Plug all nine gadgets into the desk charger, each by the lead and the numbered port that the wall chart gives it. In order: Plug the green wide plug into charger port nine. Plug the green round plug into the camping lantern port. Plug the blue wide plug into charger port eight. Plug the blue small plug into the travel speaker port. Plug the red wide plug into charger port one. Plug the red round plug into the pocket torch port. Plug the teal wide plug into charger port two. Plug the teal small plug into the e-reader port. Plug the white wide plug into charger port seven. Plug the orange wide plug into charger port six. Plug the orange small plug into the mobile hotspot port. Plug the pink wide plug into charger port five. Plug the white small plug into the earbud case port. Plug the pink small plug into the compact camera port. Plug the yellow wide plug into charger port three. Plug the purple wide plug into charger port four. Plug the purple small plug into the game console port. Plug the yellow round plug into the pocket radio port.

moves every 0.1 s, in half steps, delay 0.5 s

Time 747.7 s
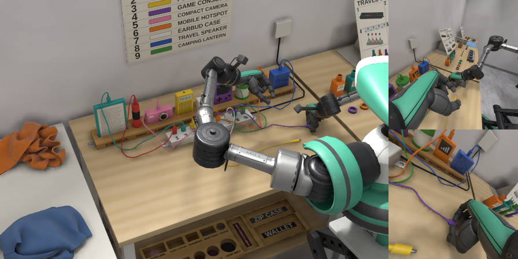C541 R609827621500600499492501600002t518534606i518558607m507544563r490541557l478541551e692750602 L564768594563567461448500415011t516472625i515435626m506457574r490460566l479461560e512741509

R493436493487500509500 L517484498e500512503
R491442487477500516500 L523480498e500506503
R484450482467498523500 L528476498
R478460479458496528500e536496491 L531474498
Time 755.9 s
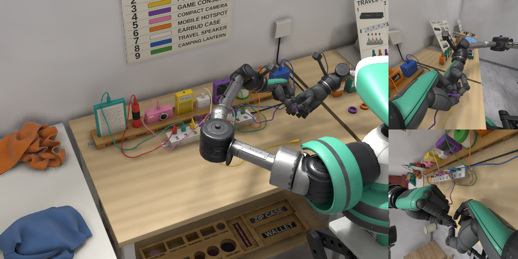C541 R586786596447500415443575535011t517529607i518565608m506544573r490540565l478539559e705766597 L586782600559569459445497417000t514462625i516445626m506455563r490457556l478459551e517747520

R541514535503498503500 L471490522502484514500
R540510540504494504500 L456486532503476521500e497464491
R528502534512490508500 L442482543503468527500e499452490
R516498520519486509500 L430478554505462531500
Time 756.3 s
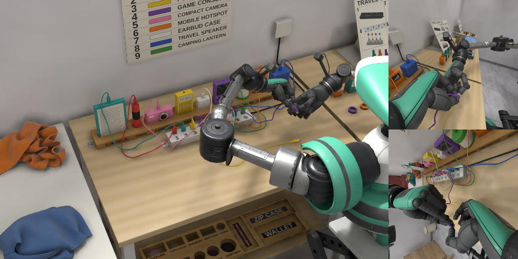C541 R588787597447500415444575535011t517529607i517565608m506543574r490540566l479539560e707767596 L586782600559569459445497417000t514462625i516445626m506455563r490457556l478459551e517747520

R500494503526480514500 L424478560506458536500
R488488490531476515500e480494511 L423476561506458538500
R479486481533474518500e477494510 L424478560506458538500
R480484478533476518500 L424478560503458538500
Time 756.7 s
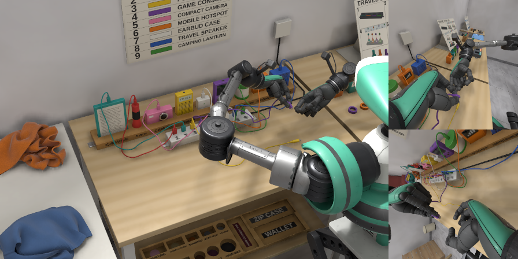C541 R596790603449501414442573536011t517529607i517565608m506544574r490540566l479539560e710768595 L580780605556575465454494412000t514462625i516445626m506455563r490457556l478459551e516743519

R480484478535476520500 L426478561506456538500e530448524
R481486477536474518500 L426478561506456538500e536452530
R481486477535474517500 L427482562504458537500e544458538
R480484478535476517500 L430486563503462535500e549470547
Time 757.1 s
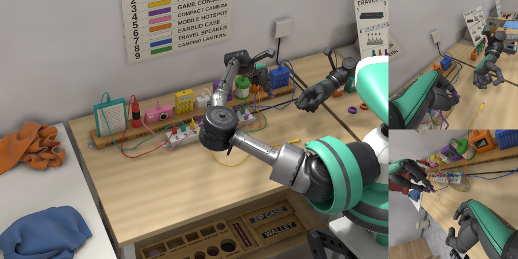C541 R597789605459512409431561539011t517529607i517565608m506544574r490540566l479539560e707768596 L565777617544588482482489402000t514462625i516445626m506455563r490457556l478459551e517733519

R480486478533476518500 L438494563503468530500e552486556
R481486477533474518500 L445502565503476524500
R481486477533474518500 L458518561502484514500
R481484477535474520500 L468528554501492507500
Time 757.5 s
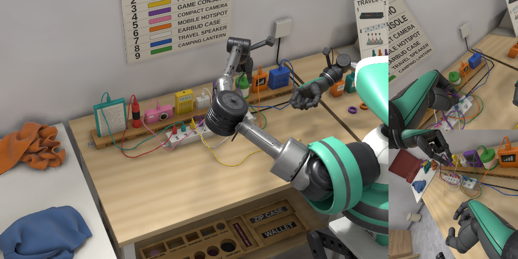C541 R593787600473530408417542538011t517529607i517565608m506543574r490540566l479539560e703767597 L549773630524597495515492401000t514462625i516445626m506455563r490457556l478459551e523724524

R483486475532476517500 L480534540
R485488478529480514500 L489532526
R489490483522484512500 L497526514
R492492488515490508500 L500518506
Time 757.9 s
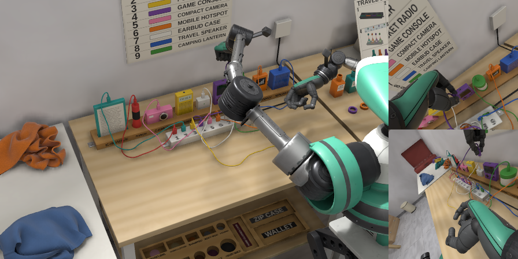C541 R590785596484549414407522530011t517529607i517565608m506544574r490540566l479539560e698766599 L535771643504600500538499407000t514462625i516445626m506455563r490457556l478459551e533721534

R496496493507494504500 L501512501501500501500
hold
hold
hold
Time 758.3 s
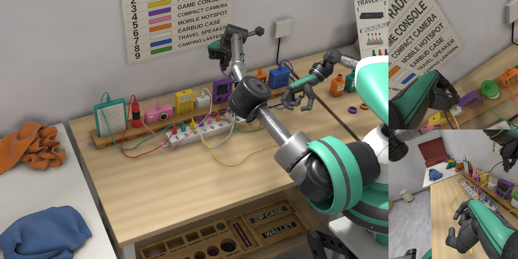C541 R586783592491566425402505517011t517529607i517565608m506544574r490540566l479539560e694765600 L530777652502600501541500409000t514462625i516445626m506455563r490457556l478459551e540728543

L501506499503492503500
L503516497504484504500
L503520497
L503520497
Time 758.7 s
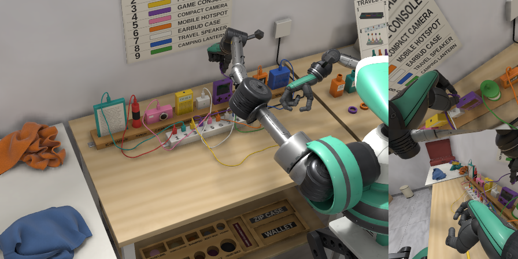C541 R585783591492571430401500511011t517529607i517565608m506544574r490540566l479539560e693765600 L530780652501600501541501409000t514462625i516445626m506455563r490457556l478459551e540729544

L501516499
L500512500e504498502
L500506500
hold
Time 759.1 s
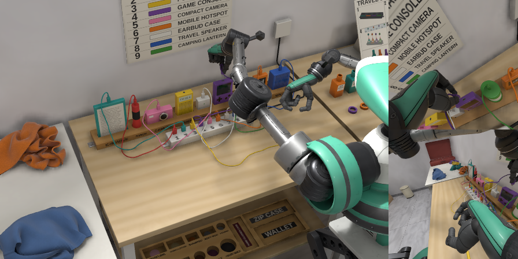C541 R585783591492570429401500512011t517529607i517565608m506543574r490540566l479539560e693765600 L530781652499600503546503411000t514462625i516445626m506455563r490457556l478459551e540729543

hold
hold
hold
L501500499501498499500
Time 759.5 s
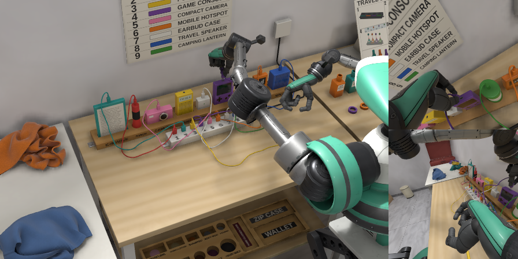C541 R585783591492570429401500512011t517529607i517565608m506544574r490540566l479539560e693765600 L530785652499600503547503412000t514462625i516445626m506455563r490457556l478459551e540729544

L501502499503496497500
hold
hold
Lt503487496i502513496
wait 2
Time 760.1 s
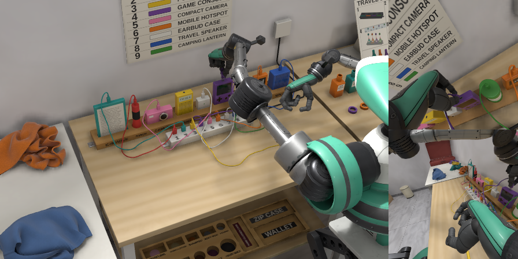C541 R585783591492570429401500512011t517529607i517565608m506543574r490540566l479539560e693765600 L530785652499600503547503412000t514462625i516445626m506455563r490457556l478459551e540729543

hold
L500500500t502484495i503516494
Lt502483494
L500504500500498500500i503517493
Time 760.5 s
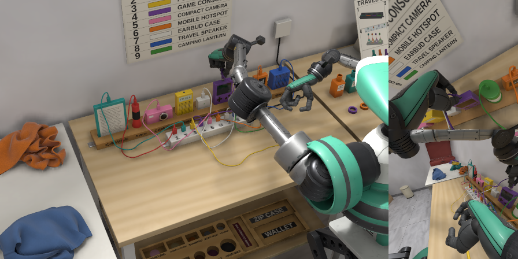C541 R585783591492570429401500512011t517529607i517565608m506544574r490540566l479539560e693765600 L530786652500600504549504413000t515462625i516444626m506455563r490457556l478459551e540729543

L500506500500496500500
L500508500
L500508500500498500500
L501510499500498500500
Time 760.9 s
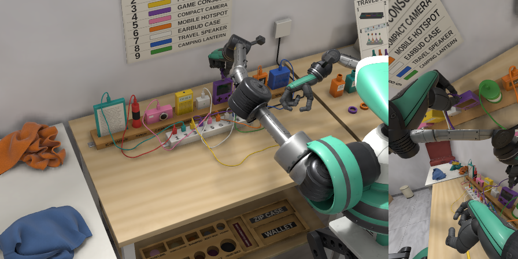C541 R585783591492570429401500512011t517529607i517565608m506544574r490540566l479539560e693765600 L530786652500600504549504413000t515462625i516445626m506455563r490457556l478459551e540729543

L501512499
hold
hold
hold
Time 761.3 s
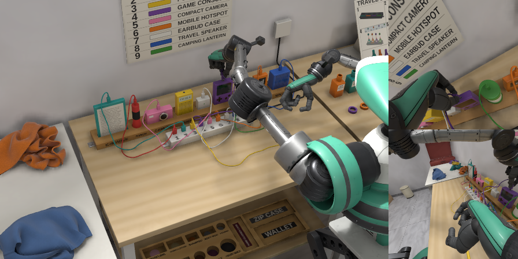C541 R585783591492570429401500512011t517529607i517565608m506543574r490540566l479539560e693765600 L530787652500600504550504414000t515462625i516445626m506455563r490457556l478459551e540729544

L499510499499502499500t503478491i504523490
L499510499500504497500t504475490i505525489
L500512500500500497500
L500516500500496500500
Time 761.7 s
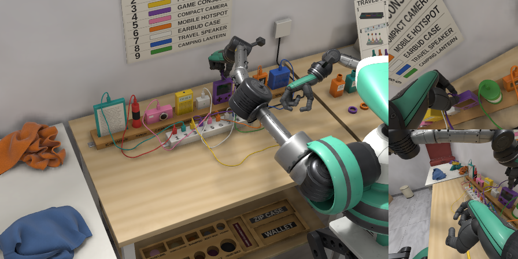C541 R586783590492570429401500512011t517529607i517565608m506543574r490540566l479539560e693765600 L530787652500600505551504414000t515462625i516445626m506455563r490457556l478459551e540729544

L500518500500494500500
L499518499499494499500i505526488
hold
hold
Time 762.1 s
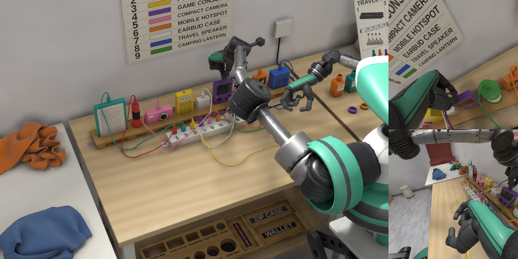C541 R586783591492570429401500512011t517529607i517565608m506543574r490540566l479539560e693765600 L530787652501600505550504414000t515461625i517445626m506455563r490457556l478459551e539730543

hold
L500516500
L500518500t505472487i506530485
Lt505471487i506531485
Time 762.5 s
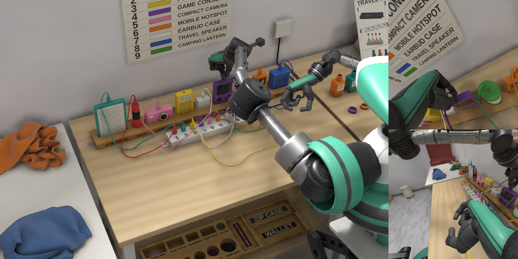C541 R586782590492570429401500512011t517529607i517565608m506543574r490540566l479539560e693765600 L530788652501600506553505415000t514461625i516444626m506455563r490457556l478459551e540730544

L500520500499498501500
L500522500
L500524500
L500528500i506531484
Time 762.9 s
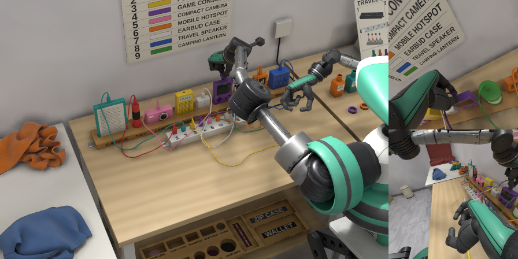C541 R586782590492570429401500512011t517529607i517565608m506543574r490540566l479539560e693765600 L530788652501600506554504416000t514461625i516444626m506455563r490457556l478459551e540730544

R497500503 L499528499
L499526499
L499528499
Lt505471486
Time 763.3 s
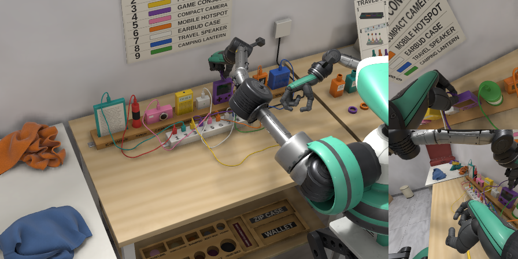C541 R586782590492570429401500512011t517529607i517565608m506543574r490540566l479539560e693765600 L530788652501600507554505416000t514460624i516444626m506455563r490457556l478459551e540730544

hold
R497502503500500500500
hold
hold
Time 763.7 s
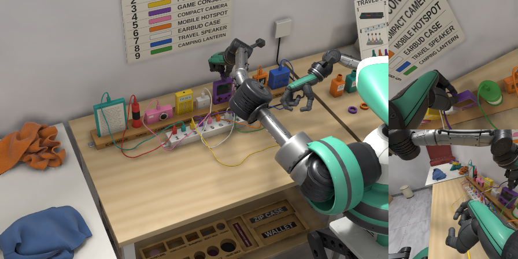C541 R586782590492570430401500512011t517529607i517565608m506543574r490540566l479539560e693765600 L530789652500600507554506416000t514461624i516445626m506455563r490457556l478459551e540730544

hold
L497514500t504475489i505528487m500500501r500500501
L497504500t503489495i502513494m500502503r500501502l500501501
L497502500t502505499i500497498m500500506r500502505l501502506
L499500499t502510500i499490499m500501506r500502508l500502505
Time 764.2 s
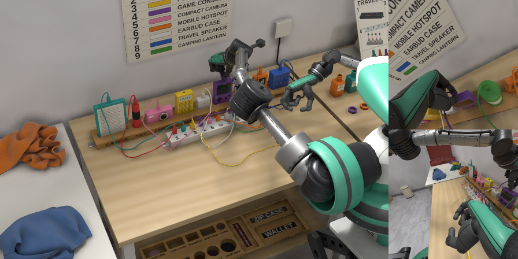C541 R586782590492571430401500512011t517529607i517565608m506543574r490540566l479539560e693765600 L530789652500600507554506416000t514460624i516445626m506455563r490457556l478459551e540730544

L501492499t501511501i498489500m500500505r500501507l500501503
L501482499t500508501m500500504l500500502
L500474500t500503500i500498500m500500505r500500502
L500468500m500500503l501500502
L500466500t500499500i500501500m500500502
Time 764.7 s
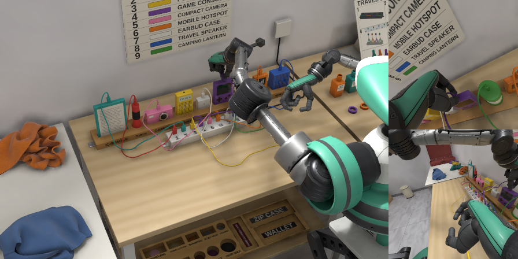C541 R585783591492570429401500512011t517529607i517565608m506543574r490540566l479539560e693765600 L530789652501600506554504416000t514463624i516444625m506456566r490459559l478460553e540730544

L500468500l500500502
L500480500
Ll500500501
hold
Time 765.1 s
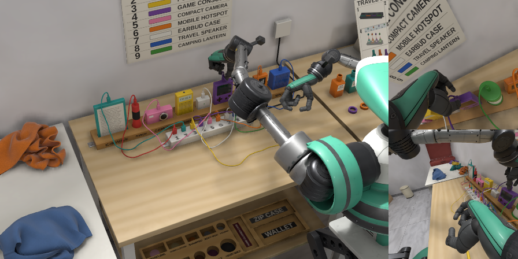C541 R585782591492571430401500512011t517529607i517565608m506543574r490540566l479539560e693765600 L530786652501600505554504416012t515473624i515434625m506456572r490460566l478461557e540729543

hold
hold
L505490487e493482490
Re501494501 L511482474e484468477
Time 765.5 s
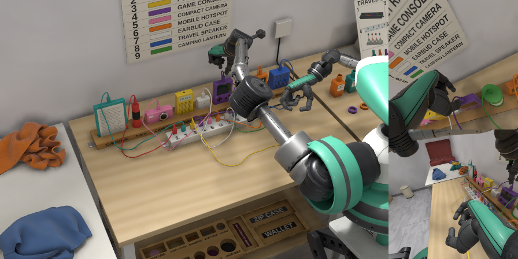C541 R585782591492570430401500512011t517529607i517565608m506543574r490540566l479539560e693765600 L530780652501600506554504416011t515472624i515434625m507457574r490460566l478461559e540727543

L516472450500502500500e468454456
L521470429499504499500e456450435
L522478403497506500500e439464417
L520490386494510500500
L514504375494514500500
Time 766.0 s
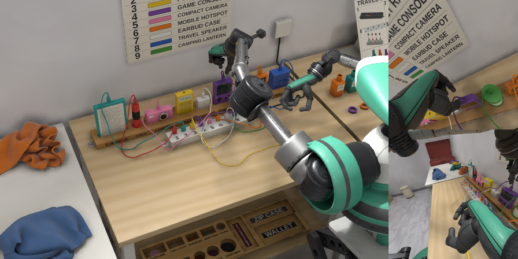C541 R585783591492570430401500512011t517529607i517565608m506543574r490540566l479539560e693765600 L531780652501600505554504416011t515472624i515434625m507457574r490460566l479461560e540726543

L509516372494516500500
L506522380494514500500e441526402
L505520397494512500500
L503516427494510500500
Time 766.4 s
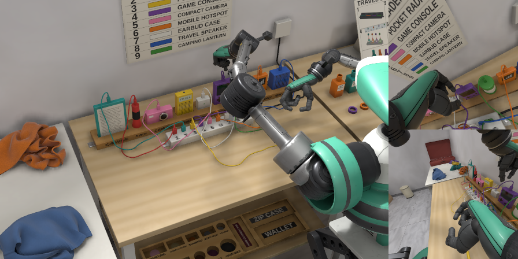C541 R585783590492570429401500512011t517529607i517565608m506543574r490540566l479539560e693765600 L534775638500600505552504415011t515472624i515434625m507457574r490460566l479461560e531717530

L502512452
L501506477
L500502492497502500500
hold
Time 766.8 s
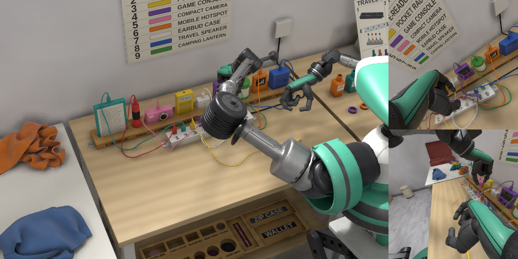C541 R585782591492570430401500512011t517529607i517565608m506544574r490540566l479539560e693765600 L536777613500600503544502410011t515472624i515435625m507457574r490460566l479461560e518718509

hold
hold
B501507501
B503518502
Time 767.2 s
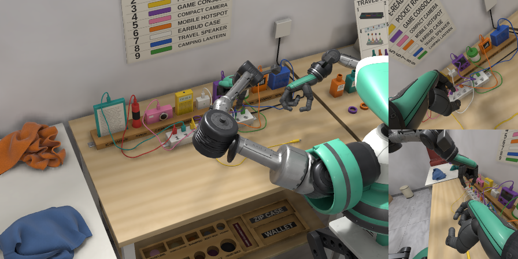C541 R585783591492570429401500512011t517529607i517565608m506544574r490540566l479539560e693765600 L537779602500600501540501408011t515472624i515435625m507457574r490460566l479461560e514721499

B504523502
B503516501
hold
hold
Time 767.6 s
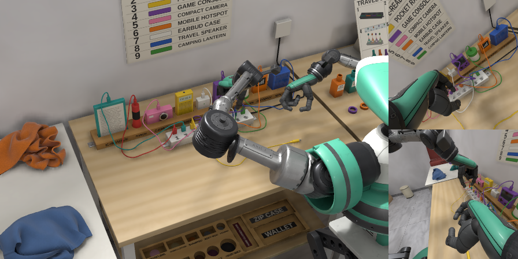C541 R585783591492570430401500512011t517529607i517565608m506544574r490540566l479539560e693764600 L536779602500600500539500408011t515472624i515435625m507457574r490460566l479461560e514721500

hold
hold
hold
hold
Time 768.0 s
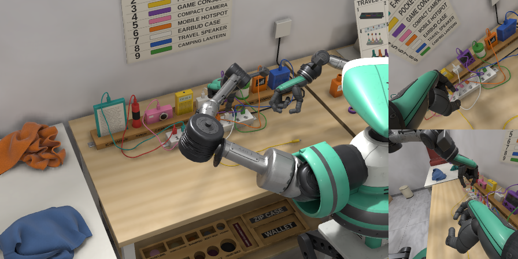C541 R576783588493571430401501511011t517529607i517565608m506544574r490540566l479539560e685765599 L527780599501600500540500408011t515472624i515435625m507457574r490460566l479461560e507721497

hold
hold
hold
hold
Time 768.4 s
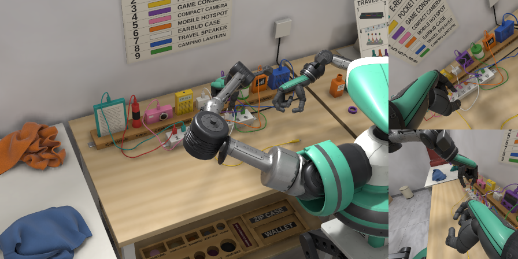C541 R579782589492570429401500511011t517529607i517565608m506544574r490540566l479539560e686764599 L530779600500600500540500408011t515472624i515435625m507457574r490460566l479461560e507721497

Li500499500
Lt499506501i499492501
Lt499519502i499478502
Lt500532500i500470500
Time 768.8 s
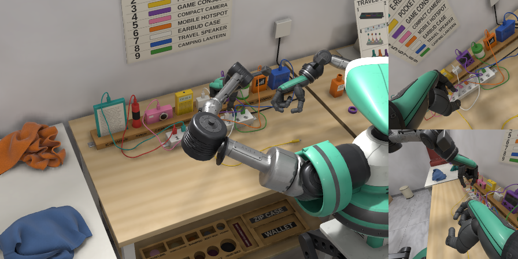C541 R578783589492570429401500511011t517529607i517565608m506544574r490540566l479539560e685764599 L529779600500600500540500408011t515472624i515435625m507457574r490460566l479461560e507721497

Lt501533498i501471497
Lt501522497i501482497
hold
Li500498499
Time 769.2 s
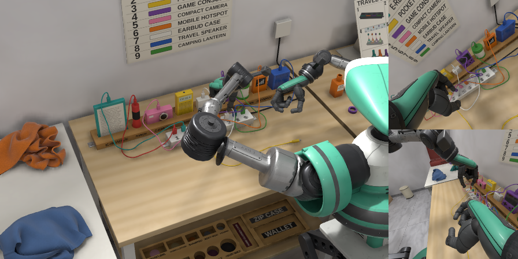C541 R578783589492570429401500511011t517529607i517565608m506544574r490540566l479539560e685764599 L529779600500600500540500408017t515475625i515429626m507456574r490460566l479461560e507721497

hold
R500500500501502499500t500497500i500502500 Lt500497501i500503501
R503502500503506497500 L504498499500504497500t500491501i500508500
R506506503506512495500t500498500 L509494497500510492500t500486501i500511500
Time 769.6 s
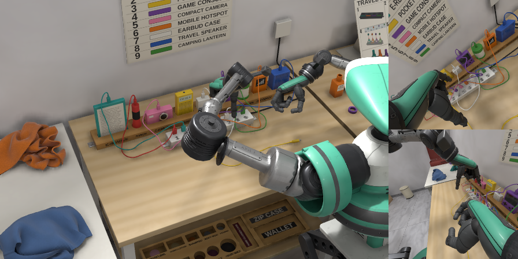C541 R578783589492570429401500511011t517529607i517565608m506544574r490540566l479539560e685764599 L529779600500600500540500408070t515511623i515396624m506456574r490460566l479461560e507721497

R510510505513522491500 L514492495499516484500t500488499i500510496
R514516506519530485500 L519490494499520479500t500490494i500510488
R517520509523538481500 L524488494498526474500t500490488i501512483
R518522511526542478500 L526486492498530472500t500489484i501510487
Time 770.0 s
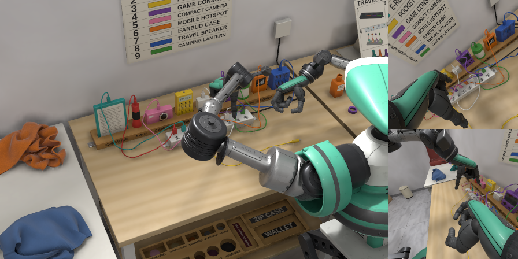C541 R578783589492571430401501512013t517527607i517566608m506544574r490540566l479539560e685764599 L529779600500600500540500408067t515510624i515400626m506456574r490460566l479461560e507721497

R518522511528544480500 L527486494498532469500t501490488i501510494
R517522509528544480500 L527486494498532469500t501488494i501510499
R517524509526544478500 L527486494498532469500t501490498i501505500
R517522509528544477500 L529488493498530469500t501491499i501505500
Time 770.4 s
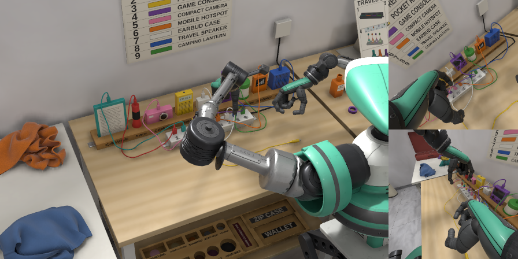C541 R580786590487578439404507529014t517526607i517567608m506544574r490540566l479539560e691761598 L533778599512599499528495404041t516493621i515417617m506456574r490460566l479461560e506723495

R517524509528544477500e476476509 L529488493497530467500t499502499i500502499
R514524509526544478500e463478510 L528488495497532467500t499506500i500501500
R514524509526544478500 L528488495498532469500t500501500i500501500
R514528509526544478500 L531488495498532469500t501497500
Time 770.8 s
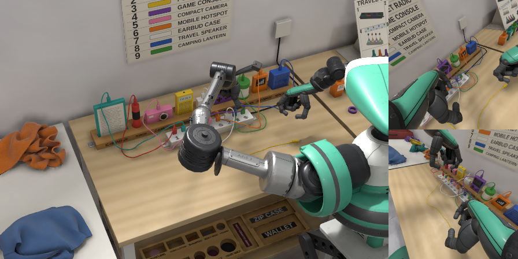C541 R583791593484590459419511558014t517526607i517567608m506544574r490540566l479539560e696755598 L539775597531595492504490401020t517479607i517431608m506456574r490460566l479461560e504728494

R518540511523540481500 L530490494498532469500t501495500
R521550511519532485500 L530490494498530469500i500501500
R524560511512522489500 L527490497498526474500t500497499i501505499m500500499r500500499l500500499
R521558511507514493500 L524492497498522477500t500498500i500501500m499500500r500499500l501500500e506526530
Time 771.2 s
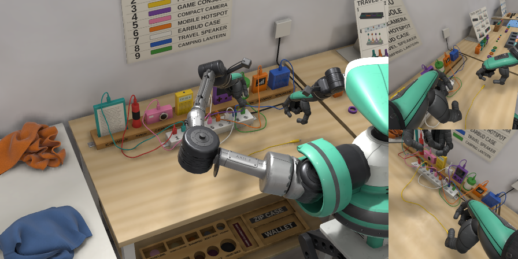C541 R587796596489597481442509581014t517526607i517567608m506544574r490540566l479539560e693750600 L546772596548585482480490402019t516479606i517433608m506456574r490460566l479461560e504732497

R517548506e499514499 L517494498499516484500t500499500i500499500r500499500e505526523
R511534503 L510498499499510490500m500500501r500500501e504520516
R506516503 L504496499
R503506500
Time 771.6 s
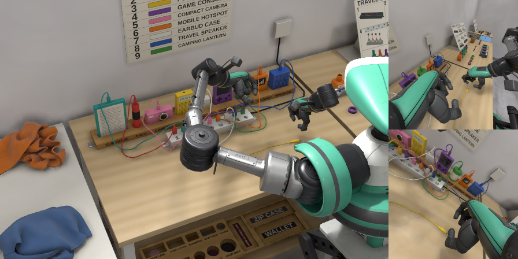C541 R591805598497600497465502594014t517526607i517567608m506544574r490540566l479539560e684751601 L553770594560574469458496409013t517474607i517434608m506456574r490460566l479461560e504737503

R501500499500502500500
hold
hold
R500506500
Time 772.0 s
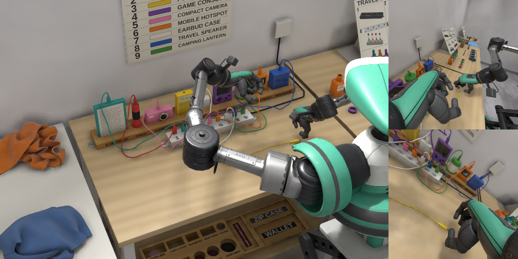C541 R594814600499600499469500595014t517526607i517567608m506544574r490540566l479539560e684754601 L556768594564567462449500414011t517472606i518434608m506457574r490460566l479461560e505741508

R500516500
R501528501
R503534500
R503538500500502500500
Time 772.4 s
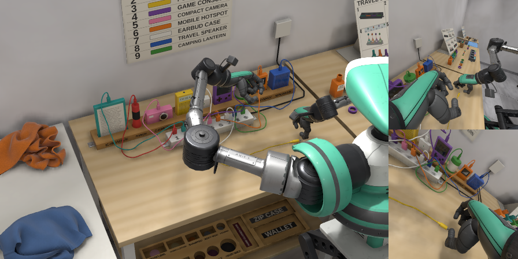C541 R594814600499600499470500595014t517526607i517567608m506544574r490540566l479539560e684754601 L556768594564567462449500414012t517472606i518434608m506457575r490460567l479461560e505741508

R503540500
R501534501
R500526500
R500516500
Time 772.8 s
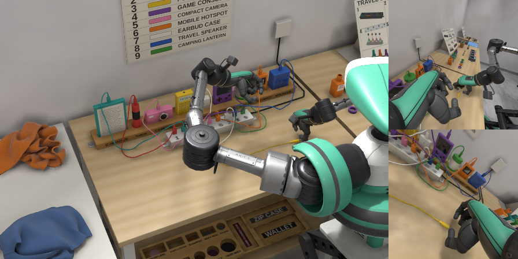C541 R594818600499600499470501595014t517526607i517567608m506544574r490540566l479539560e684756601 L556768594564567462449500414012t517472606i518434608m506457575r490460567l479461560e505741508

R500510500
hold
hold
Ri499501501
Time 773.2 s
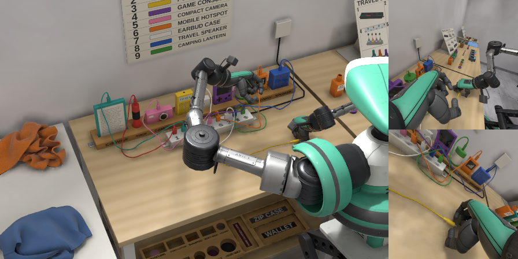C541 R595826600499600499471501596014t517526607i517567608m506544574r490540566l479539560e683760600 L556768594564567462449500414012t517472606i518434608m506457575r490460567l479461560e505741508

hold
Rt500503500i500498501
Rt500505500i500496501
R501502499i500495500
Ri500495500
Rt500502500i500495500
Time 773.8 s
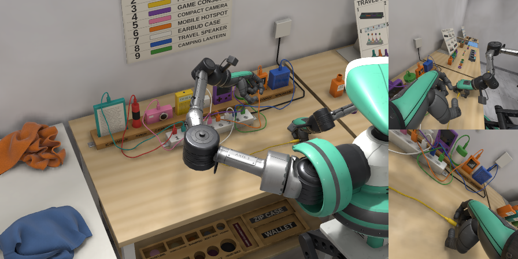C541 R594827600499600499471501596014t517526606i517567607m506544574r490540566l479539560e683761600 L556768594564567462449500414012t517472606i518434608m506457575r490460567l479461560e505741508

hold
Rt500502500i500496500
Rt500503500i500496500
Ri500496501
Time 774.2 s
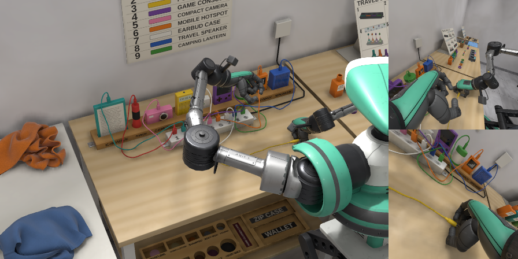C541 R594827600499600499471500596008t517531606i518563607m506544574r490540566l479539560e683761600 L556768594564567462449500414012t517472606i518434608m506457575r490460567l479461560e505741508

Ri500501500
Rt501501499i500499499
R501502499t501503498i501496498m500500498r500501498l500500498
R500498500t501506497i501493497m500500497r500500497
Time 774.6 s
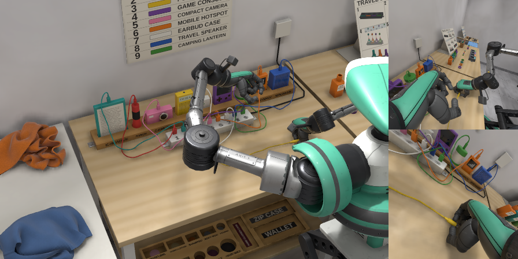C541 R594827600499600499471500596003t517533606i518558607m506544574r490540566l479539560e683761600 L556768594564567462449500414012t517472606i518434608m506457575r490460567l479461560e505741508

R500492500t501507496i502492496m500500497r500500497l501500497
R500480500t501508496i502492496m500500497r500500497e497484503
R500468500t501509496m500500497r500500497l501501497
R500452500497500500500m500500497r500500497 L504496499
